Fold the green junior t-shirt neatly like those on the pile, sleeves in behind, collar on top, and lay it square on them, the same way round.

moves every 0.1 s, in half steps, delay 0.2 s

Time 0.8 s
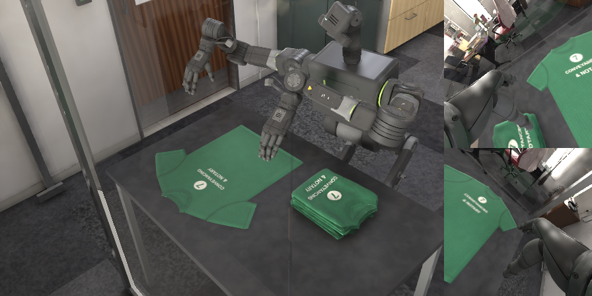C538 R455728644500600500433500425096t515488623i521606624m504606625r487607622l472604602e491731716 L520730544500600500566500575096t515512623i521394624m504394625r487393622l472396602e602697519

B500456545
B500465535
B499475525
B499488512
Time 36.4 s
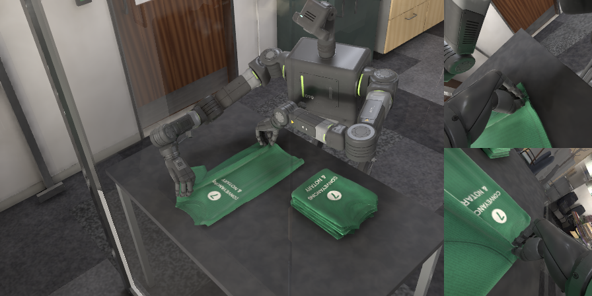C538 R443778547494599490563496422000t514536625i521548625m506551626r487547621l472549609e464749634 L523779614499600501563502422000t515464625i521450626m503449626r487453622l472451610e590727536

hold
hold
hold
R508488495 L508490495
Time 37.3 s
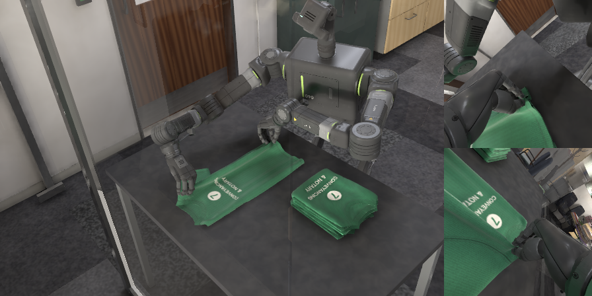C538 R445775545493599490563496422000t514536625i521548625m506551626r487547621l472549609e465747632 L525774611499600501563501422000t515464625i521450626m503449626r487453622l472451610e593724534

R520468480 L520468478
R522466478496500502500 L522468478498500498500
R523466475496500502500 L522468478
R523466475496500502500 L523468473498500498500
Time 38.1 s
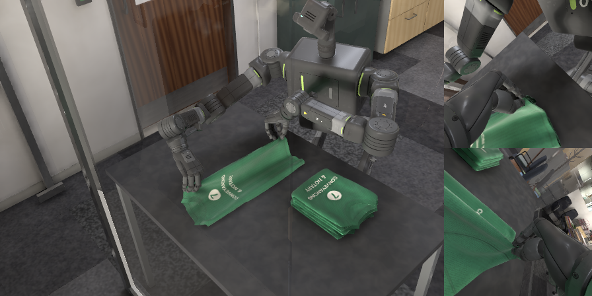C538 R453762535491598485564494423000t514536625i521548625m506551626r487547621l472549609e467742624 L533762601501600498563498422000t515464625i521450626m503449626r487453622l472451610e605716530

R527466471496500502500 L525466469498500496500
R527466471496498502500 L525468471498500498500
R527468471496500502500 L527468471498500498500
R527466471494500503500 L527468471496500498500
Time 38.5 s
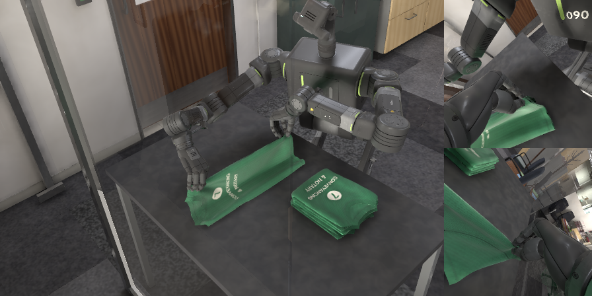C538 R458756529489598482564493423000t514536625i521548625m506551626r487547621l472549609e470739620 L537755595503600497563496422000t515464625i521450626m503449626r487453622l472451610e611713529

R525470471 L525470471
R525470471496500502500 L523472471498500496500
R525472471496500502500 L523474471498500496500
R523474473496500502500 L523474473
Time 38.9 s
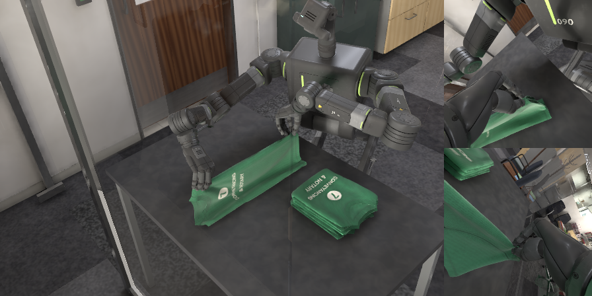C538 R462750523488597479564492423000t514536625i521548625m506551626r487547621l472549609e472736616 L542750589503600495563494422000t515464625i521450626m503449626r487453622l472451610e616712528

R523476475496498502500 L523476473498500498500
R522476478496498502500 L521476476498500498500e528490499
R522478478496500502500 L520478478498500498500e524486501
R518480480496500502500 L520480480498500498500
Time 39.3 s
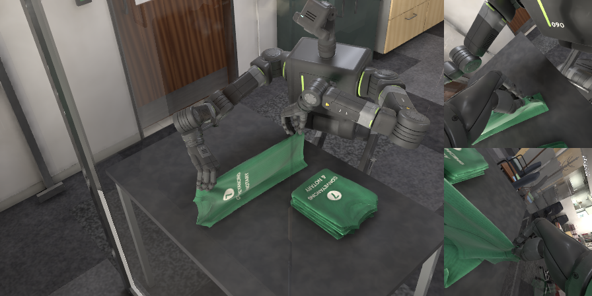C538 R467745516486596477564491424000t514536625i521548625m506551626r487547621l472549609e476731611 L547745583506600494563492422000t515464625i521450626m503449626r487453622l472451610e623710528

R518480482 L518482480498500498500
R516484484498500502500 L514484482498500498500
R511490491 L509490491
hold
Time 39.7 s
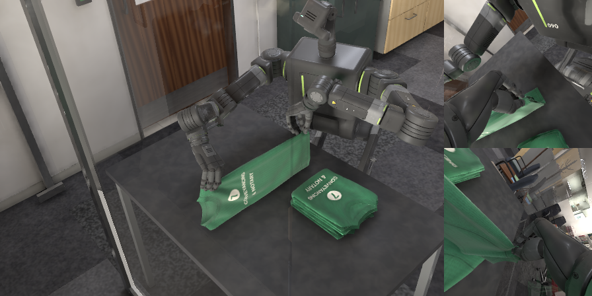C538 R471741512485596475565491424000t514536625i521548625m506551626r487547621l472549609e479727608 L551741578506600492562490423000t515464625i521450626m503449626r487453622l472451610e628708528

hold
hold
hold
hold
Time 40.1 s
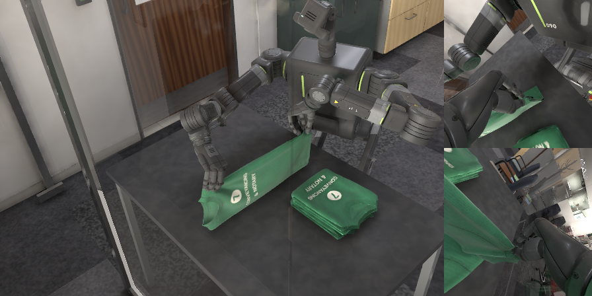C538 R472741511484596475564491424000t514536625i521548625m506551626r487547621l472549609e480727607 L551740577507599492562490423000t515464625i521450626m503449626r487453622l472451610e628708528

R500498502 L500500502
R498498502
hold
hold
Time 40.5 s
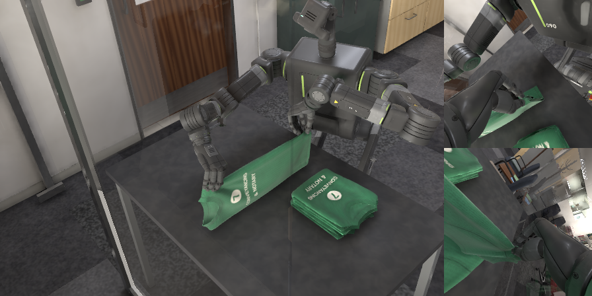C538 R472741511484596475564491424000t514536625i521548625m506551626r487547621l472549609e480727607 L551741577507599492562490423000t515464625i521450626m503449626r487453622l472451610e628708528

hold
hold
hold
hold
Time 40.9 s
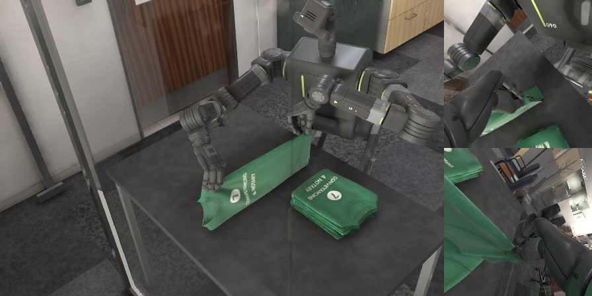C538 R471741511484596475564491424000t514536625i521548625m506551626r487547621l472549609e480727607 L551741577507599492562490423000t515464625i521450626m503449626r487453622l472451610e628708528

hold
R495498513498498498500 L493498511496500498500
R486500522496498496500 L486500522494500497500
R479504528493498495500 L481502528493500495500
R479506528493498495500 L481506528493500495500
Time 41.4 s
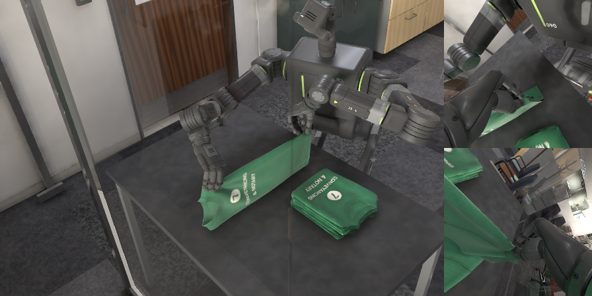C538 R471741511485595475565490424000t514536625i521548625m506551626r487547621l472549609e479727608 L551741578507599491562489423000t515464625i521450626m503449626r487453622l472451610e627708528

R481508528493498493500e475524529 L481508526493500495500
R483510528493498493500 L483512526493500495500
R483516528493496493500 L483516528491500495500
R483518526493496495500 L483518528492500497500
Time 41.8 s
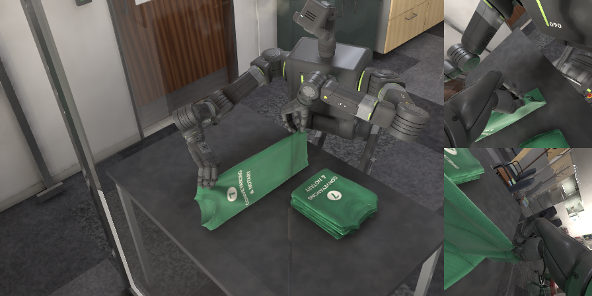C538 R467742517490595469565483426000t514536625i521549625m506551626r487547621l472549609e473734615 L546742583511598486562482423000t515464625i521450626m503449626r487453622l472451610e617704529

R483520526495498494500 L483520526494500497500
R483520526495498494500 L483520526496500496500e463492510
R484522524497498494500 L484522524496500496500
R484522522497498494500 L486522522496500496500
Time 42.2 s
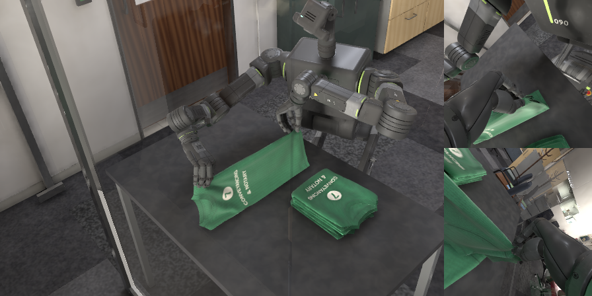C538 R463746521494594466566478428000t514536625i521549625m506551626r487547621l472549609e470738619 L543746588514597482561477424000t515464625i521450626m503449626r487453622l472451610e610703531

R486524522 L486524522496500496500
R488524519498498496500 L488524519
R488522519497498494500 L488524519496500498500
R490522517 L490524517496500498500
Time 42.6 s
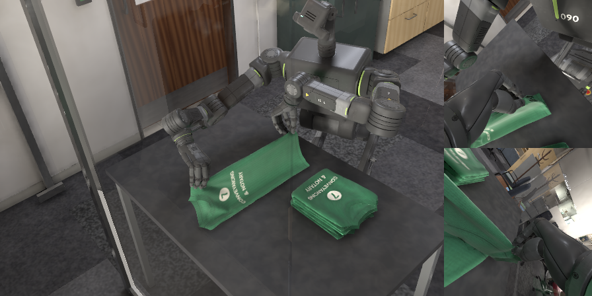C538 R460752526498593464566474429000t514536625i521549625m506551626r487547621l472549609e468744624 L539752592517596479560472425000t515464625i521450626m503449626r487453622l472451610e602702533

R492522515500500496500 L492522517496500498500
R493520513 L494520515498500498500
R495512509498500498500 L497514508
hold
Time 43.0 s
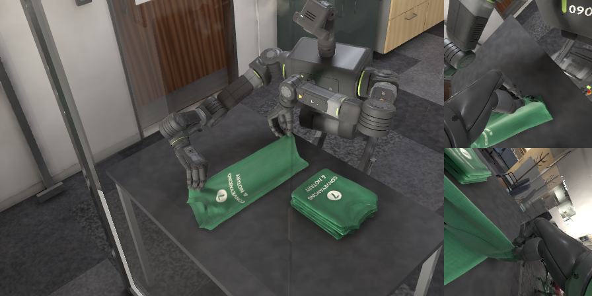C538 R457757529501593463565471430000t514536625i521549625m506551626r487547621l472549609e468748627 L537757596519595476560470426000t515464625i521450626m503449626r487453622l472451610e596703535

hold
hold
hold
hold
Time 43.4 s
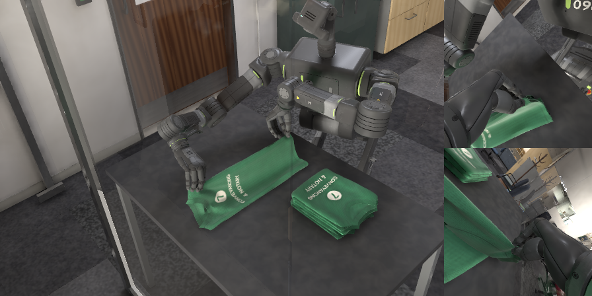C538 R457758530502592462565470430000t514536625i521549625m506551626r487547621l472549609e468748628 L536758596519595476560469426000t515464625i521450626m503449626r487453622l472451610e596704535

R506498499 L504496500
hold
hold
hold
hold
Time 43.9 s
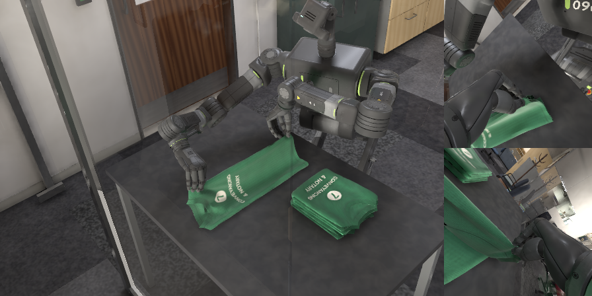C538 R457758530502592462565470430000t514536625i521549625m506551626r487547621l472549609e468749627 L537758596519595476560469426000t515464625i521450626m503449626r487453622l472451610e596704535

hold
R498506504500500498500 L501506506498500500500
R495514509 L497516510498500498500
R491520513498498498500 L494522515498500498500
R492520515498498496500 L490524515498500498500e477500511
R490522517498498496500 L490524517496500498500e473500513
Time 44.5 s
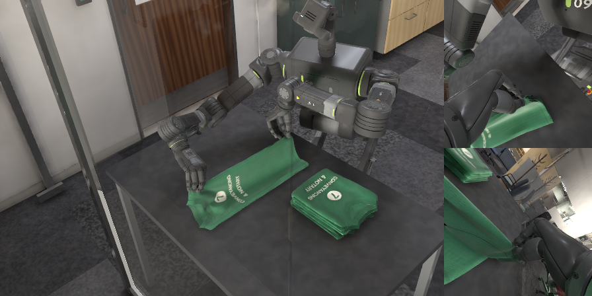C538 R456760530502593462565470430000t514536625i521549625m506551626r487547621l472549609e468749628 L536759597519595475560468426000t515464625i521450626m503449626r487453622l472451610e595704535

R490522517498500496500 L490524517496500498500e469504515
R488524519498500496500 L488526519496500498500
R488526519498498496500 L488526521498500498500
R486524520498498496500 L486526522498500498500
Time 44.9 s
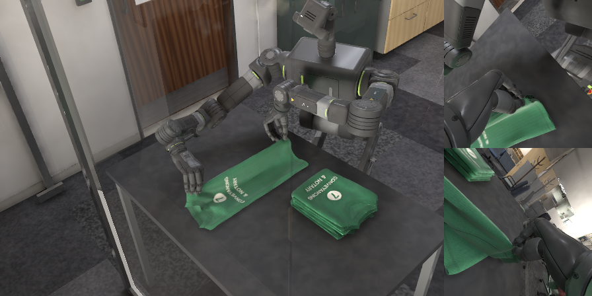C538 R454764533505592460565467431000t514536625i521549625m506551626r487547621l472549609e467753631 L534765600521594473559466427000t515464625i521450626m503449626r487453622l472451610e589705538

R486524522500500496500 L486526522498500498500
R486524522500500496500 L486524524496500498500
R486524522500498496500 L484524524496500498500
R486522522500498496500 L484522524498500498500
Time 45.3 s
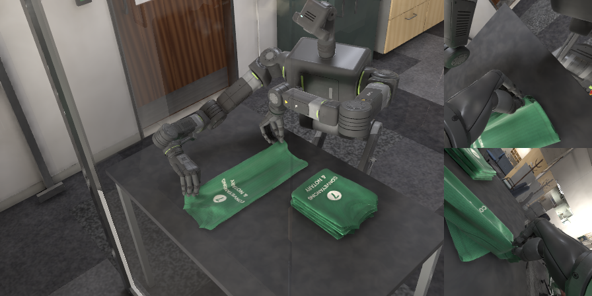C538 R451770537508591459564464432000t514536625i521549625m506551626r487547621l472549609e467756634 L530770604523593471558464427000t515464625i521450626m503450626r487453622l472451610e583707541

R486520522500500496500 L484522524498500498500e470526517
R486518524 L484520524e470542517
R484518524500500498500 L486518524e473550515
R484514522 L486514522498500500500e476542517
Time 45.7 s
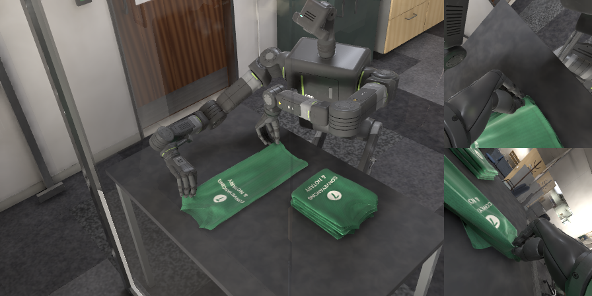C538 R448775541511591459563462433000t514536625i521549625m506551626r487547621l472549609e467758637 L527775608524592469558461428000t515464625i521450626m503450626r487453622l472451610e576710545

R486514522500500498500 L486514522e476534519
R488512519500500498500 L486512522e478530519
R490510519 L490510519500500500500e482528518
R495504511500498498500 L493506513
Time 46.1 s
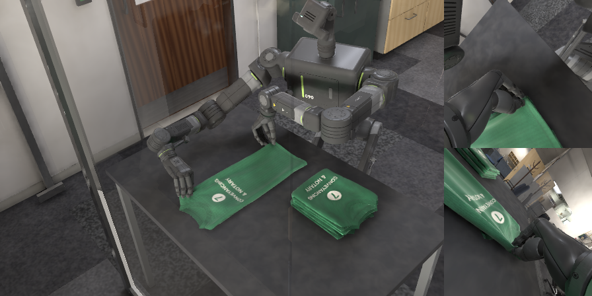C538 R444779546512590459562461432000t514536625i521549625m506551626r487547621l472549609e466759640 L523779613525592468557460429000t515464625i521450626m503450626r487453622l472451610e570720549

hold
R502496500500500500500
hold
R502496502
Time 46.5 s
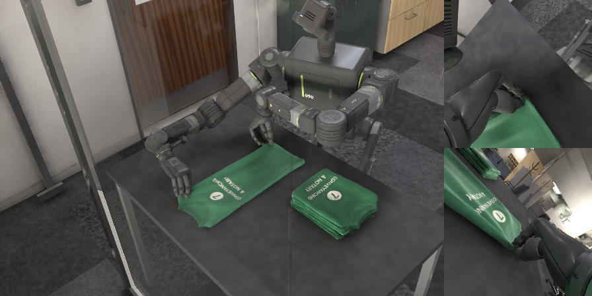C538 R443781548514590459562460433000t514536625i521549625m506551626r487547621l472549609e466759641 L522781616525591468557460429000t515464625i521450626m503450626r487453622l472451610e569722551

hold
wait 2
Rt505534484i498483492m499491495r500501501l500502500 Lt504467485i498518492m502509495r500499500l499499500
Rt503516493i500502500m498502498r499512502l498508501 L504496500t502484493i500500499m501496498r499489501l498491501
Rt502490499i500519501m498517500r499523501l498525501 Lt500510500i500482501m500483501r499479501l498478501
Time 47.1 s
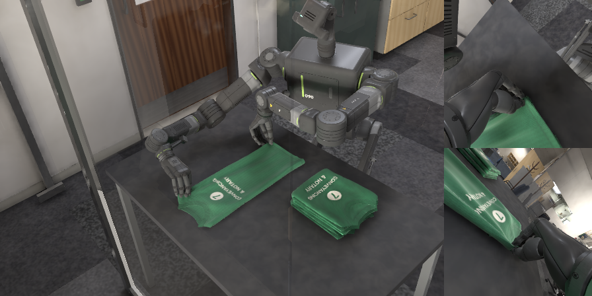C538 R443781548513590459562460433000t514536625i521549625m506551626r487547621l472549609e466759641 L522781616525592468557460429000t515464625i521450626m503450626r487453622l472451610e569722551

Rt501476500i500528500m498529501r499531501l500527500 Lt500522500i500474500m500474500r499471501l501471500
Rt501472501i499526499m499524500r501520499 Lt500528500i499476498m500481499r501482499
Rt500484500i500514499m500512499r501510498l501510499 Lt500515500i500486499m500487499r502491499
Rt500496500l501505499 Li500495499r501495499l501496499
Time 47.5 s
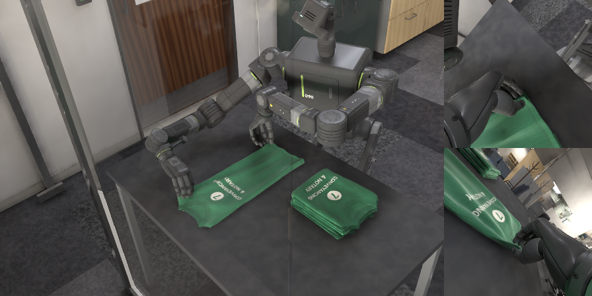C538 R443781548513590459562460433035t515523625i521571626m504574627r486575623l471574610e466759641 L522781615525592468557460429033t515477625i521429626m504428626r486427623l471425611e569721551

Li500499500m500498500
Rt500501500 Lt500499500
hold
hold
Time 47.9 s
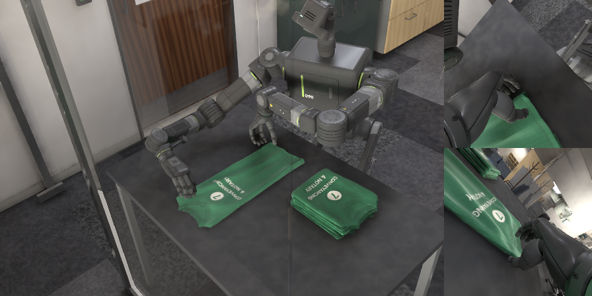C538 R443781548513590459562460433050t515514625i521580625m504580625r487580621l472581609e466759641 L522781615525592468557460429050t515486625i521420625m504421625r487420622l473418609e569721551

hold
R502494500 L502496500
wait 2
R504496502 L502496502
hold
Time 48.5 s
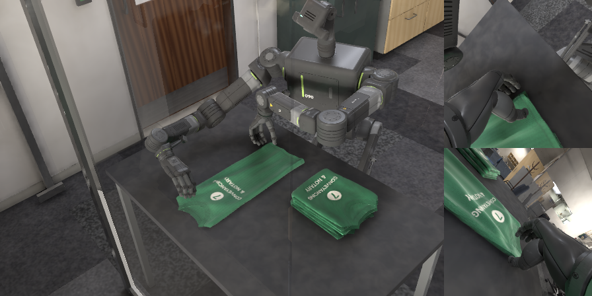C538 R442780548513590459562460433050t515514624i521580625m504580625r487580621l472581609e466759641 L522780615525592468557460429050t515486625i521420625m504421625r487420622l473418609e569721551

hold
R500492502 L502494502
R498486504502500502500 L500488504
R499478508 L497480506502500502500
R499476508504500504500 L497476506504500504500
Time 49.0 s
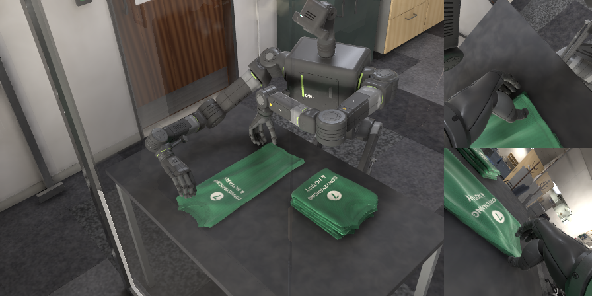C538 R442779548513590459562460433050t515514624i521580625m504580625r487580621l472581609e465758641 L522780616525592468557460429050t515486625i521420625m504421625r487420622l473418609e569721551

R499472506504502504500 L498472504507500505500
R502468502509504505500 L502470500507498507500
R506466499511504507500 L504468498509496509500
R508464499513506509500 L506464495511496511500e522490479
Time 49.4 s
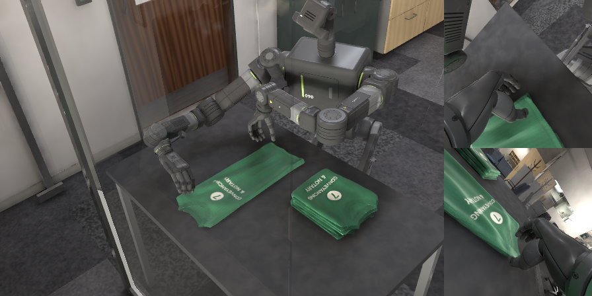C538 R441776550512591461563463431050t515514624i521580625m504580625r487580621l472581609e464757641 L521776617523593471558463428050t515486625i521420625m504421625r487420622l473418609e569720550

R508462499513506511500 L505464491511496511500e528476477
R508460501513506511500 L505462489511496511500e530470477
R508460501513506509500 L505464489513494511500e532480476
R510466501513508507500 L507466487513492511500
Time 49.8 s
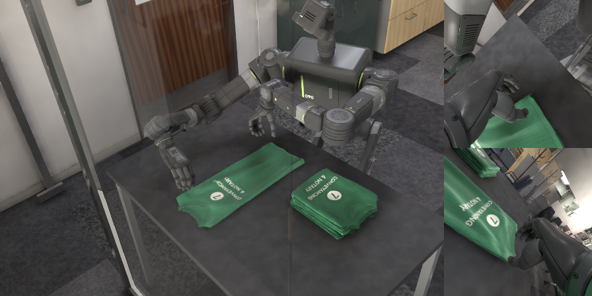C538 R442768550504595470562474426050t515514624i521580625m504580625r487580621l472581609e462752641 L521768616516596479563473427050t515486625i521420625m504421625r487420622l473418609e575716545

R512466499513510505500 L508468483511492511500
R514468498513512505500 L510470477511492509500
R514470500513512505500 L511472475511490509500
R516472500513512505500 L513474470511490509500
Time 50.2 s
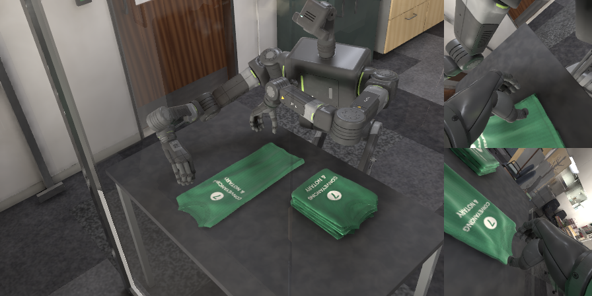C538 R443763550499597477559482421050t515514624i521580625m504580625r487580621l472581609e461749640 L521763613510599487568483428050t515486625i521420625m504421625r487420622l473418609e581715541

R516474500513512505500 L515474468509492509500
R516476500510512503500 L515478468509492507500
R516480500510510503500 L513480470509492507500e538524482
R514482500508508503500 L513484472507494507500
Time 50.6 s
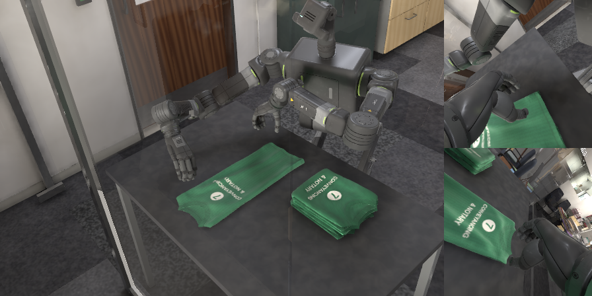C538 R446757550494599487551492414050t515514624i521580625m504580625r487580621l472581609e461745638 L523757607504600495573494432050t515486625i521420625m504421625r487420622l473418609e592717535

R514484500506506503500 L512488477505496506500
hold
L504496498
hold
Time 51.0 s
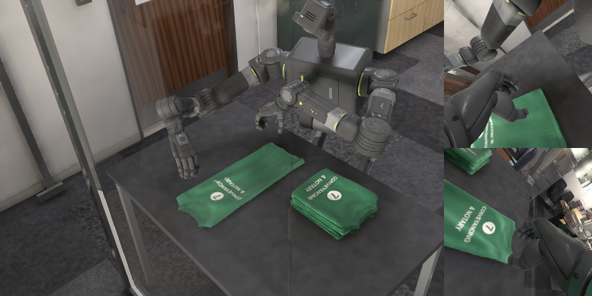C538 R448754550491599493546498411050t515514624i521580625m504580625r487580621l472581609e461743637 L525754602500600500576500435050t515486625i521420625m504421625r487420622l473418609e598720532

hold
L502498500
B501501493
B502503479
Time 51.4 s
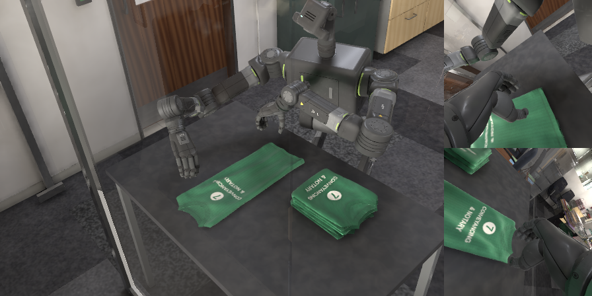C538 R448754550491599493546498411050t515514624i521580625m504580625r487580621l472581609e461743637 L525754602500600500576500435050t515486625i521420625m504421625r487420622l473418609e598720532

B503506462
B504508448
B505509439
B505510433
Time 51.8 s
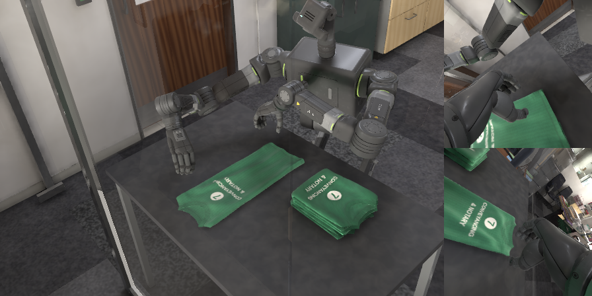C538 R442754560491599494539498408050t515514624i521580625m504580625r487580621l472581609e461743647 L522754605500600500571500429050t515486625i521420625m504421625r487420622l473418609e587720530

B505510433
B505510435
B504509444
B503507457
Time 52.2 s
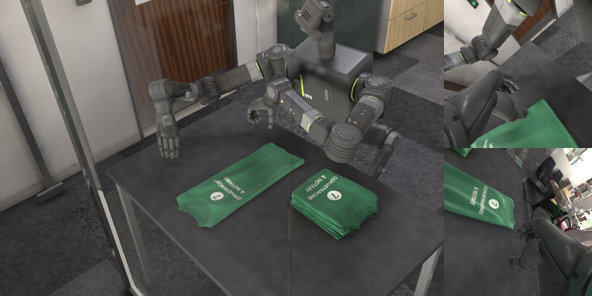C538 R430754583490599496523498403050t515514624i521580625m504580625r487580621l472581609e464743663 L517754614500600500558500418050t515486625i521420625m504421625r487420622l473418609e570720528

B502504473
hold
hold
hold
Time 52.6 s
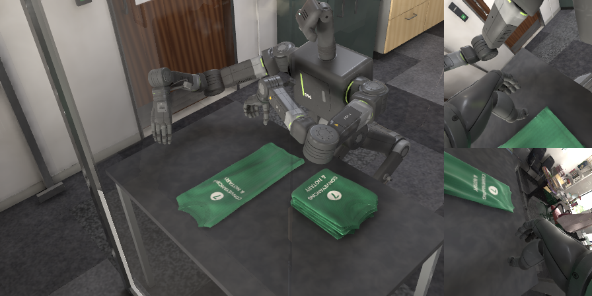C538 R424754602489599497509498400050t515514624i521580625m504580625r487580621l472581609e468743677 L515754621500600500546500411050t515486625i521420625m504421625r487420622l473418609e555720529

hold
Rt500499500r500501500l500501500 L504498496m500499500
R513498495500506500500t500496500i500504500m500504500r500504500l500504500 L502498482500508500500t500504500i500496500m500496500r500496500l500496500
R525498491500510498500 L500498464500516500500
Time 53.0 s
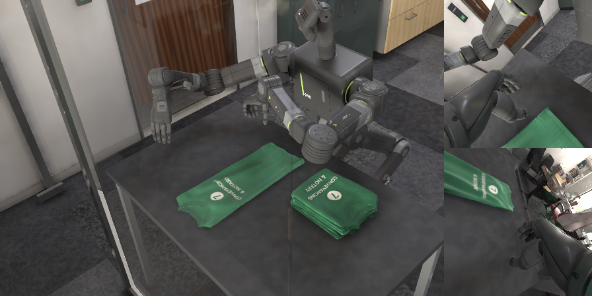C538 R424754602489599497510498400050t515514624i521580625m504580625r487580621l472581609e468743677 L515754621500600500546500411050t515486625i521420625m504421625r487420622l473418609e556720528

R535498488500514498500 L499498452500520500500
R537498486500516498500 L500498448500522500500
R538498484500518496500 L500498444500524500500
R540500484500520496500 L497500440500526500500
